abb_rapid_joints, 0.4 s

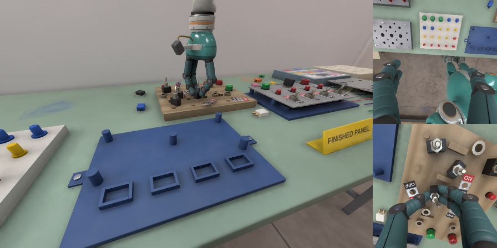R joints 91 51 -77 80 91 -82 25, 554 -181 45, 1 -1 -100, 92 39 1, 11, tips 0 -15 145, 12 13 147, -12 13 147. L joints 16 137 24 103 -37 100 -58, 306 315 391, 0 0 -100, 0 -100 0, 126, tips 0 75 145, 12 -74 147, -12 -74 147. Torso joints 470. Base. Head -18 33. Camera 192 -27 180, 80 -26 -55, -30 -95 0
T_ROB_R: MoveAbsJ [90.8,50.5,-77.4,79.6,90.6,-82.3,25.0], vmax, fine, tool0;
T_ROB_R: g_MoveTo 11.3;
T_ROB_R: Set_thumb [0.0,-15.2,144.9];
T_ROB_R: Set_index [11.5,13.3,146.6];
T_ROB_R: Set_middle [-11.5,13.2,146.6];
T_ROB_L: MoveAbsJ [16.4,137.4,24.3,103.0,-37.0,99.7,-58.4], vmax, fine, tool0;
T_ROB_L: g_MoveTo 126.1;
T_ROB_L: Set_thumb [0.0,75.1,145.4];
T_ROB_L: Set_index [11.5,-74.1,146.5];
T_ROB_L: Set_middle [-11.5,-74.1,146.5];
Set_torso [469.7];
Set_base [0.0,0.0,0.0];
Set_head [-17.7,33.0];

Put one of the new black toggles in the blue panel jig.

T_ROB_R: MoveAbsJ [93.7,51.6,-77.4,80.0,93.1,-84.5,24.7], vmax, fine, tool0;
T_ROB_R: g_MoveTo 0.0;
T_ROB_R: Set_thumb [0.0,-5.6,141.7];
T_ROB_R: Set_index [11.5,5.0,143.8];
T_ROB_R: Set_middle [-11.5,5.0,143.7];
T_ROB_L: MoveAbsJ [16.2,137.5,24.3,103.0,-37.0,99.6,-58.4], vmax, fine, tool0;
Set_base [0.0,0.1,0.0];
Set_head [-17.7,32.9];
